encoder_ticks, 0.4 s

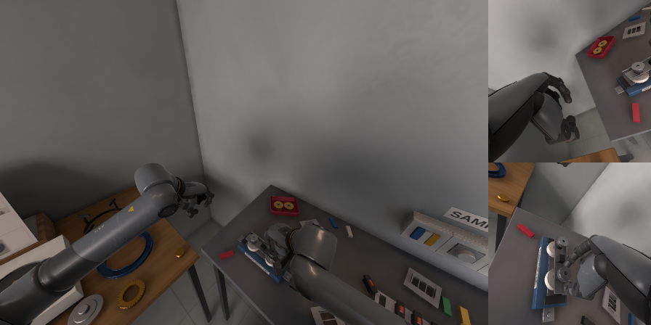R joints 22 43 -51 134 20 -76 40, 446 -32 88, 2 0 -100, 84 54 2, 12, tips 8 28 122, 25 67 125, 6 45 63, -14 42 56. L joints 8 57 -9 135 50 -79 25, 500 235 172, 0 -1 -100, -93 36 0, 13, tips 17 -25 108, 26 -66 108, 6 -44 75, -13 -40 67. Torso joints 695. Base. Camera 139 15 621, 83 15 -54, 18 -98 0
2297,2533,1466,3573,2278,1178,2505,12,8,28,122,25,67,125,6,45,63,-14,42,56,2134,2697,1949,3587,2617,1154,2333,13,17,-25,108,26,-66,108,6,-44,75,-13,-40,67,695,0,0,2048

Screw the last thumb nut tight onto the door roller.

2306,2593,1566,3635,2408,1145,2457,38,16,8,123,27,87,125,6,43,71,-13,40,64,2136,2697,1947,3587,2616,1153,2334,13,17,-26,107,25,-66,108,6,-44,74,-13,-41,66,695,0,0,2048
